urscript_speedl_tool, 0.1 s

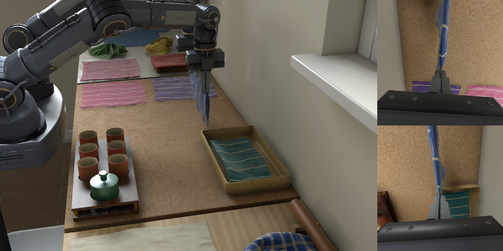R 43 504 1244, 0 100 -1, 98 0 19, 2. L 8 504 1426, -1 100 0, -98 -1 -19, 2. Base. Camera 676, -1 45 89, 100 1 0

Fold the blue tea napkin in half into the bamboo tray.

speedl(in_tool([-0.060, 0.001, -0.008, 0.00, 0.00, 0.00]), a=5) # right
rq_move(243) # right
speedl(in_tool([0.054, 0.000, -0.008, 0.00, 0.00, 0.00]), a=5) # left
rq_move(243) # left
set_base([0.000, 0.000, 0.00])
